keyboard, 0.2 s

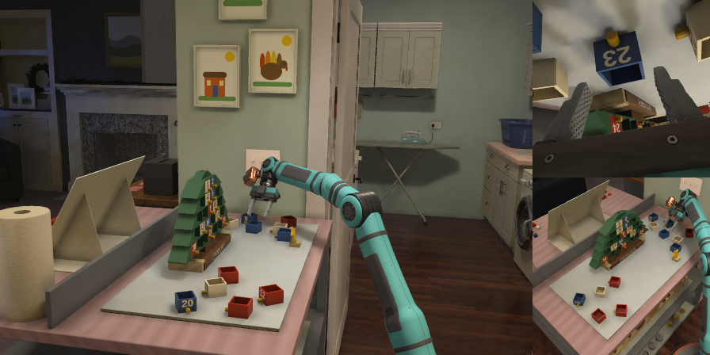R -27 559 2081, -28 76 -58, 90 0 -44, 65. Base. Camera 638, 0 19 98, 100 -2 0

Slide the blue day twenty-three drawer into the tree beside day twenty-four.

> d2 f2 w5 q1
